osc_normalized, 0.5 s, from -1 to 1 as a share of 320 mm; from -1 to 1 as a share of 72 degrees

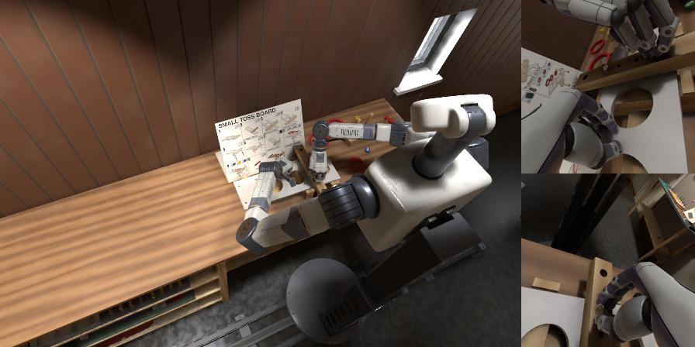R 410 -19 110, 0 -1 -100, -92 39 0, 12, tips 15 33 124, 24 60 125, 6 61 125, -10 40 66, -22 39 60. L 481 112 80, 6 -9 -99, -50 86 -11, 13, tips 16 -33 124, 21 -61 126, 4 -61 125, -13 -62 122, -27 -64 109. Base. Camera -200 616 1362, 48 -27 -84, -40 -91 6

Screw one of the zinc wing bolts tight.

[-0.005, 0.011, 0.000, -0.002, -0.005, -0.814, 0.73, 0.000, 0.000, 0.000, 0.000, 0.000, 0.000, 0.000, 0.000, 0.000, 0.000, 0.000, 0.000, 0.000, 0.000, 0.000, 0.000, 0.000, 0.000, 0.000, 0.000, 0.000, 0.60, 0.001, -0.004, -0.001, 0.000, 0.000, 0.000, 0.000, 0.000, 0.000, 0.000, 0.000, 0.000, 0.000, 0.000, 0.000, 0.000, 0.000, 0.000]
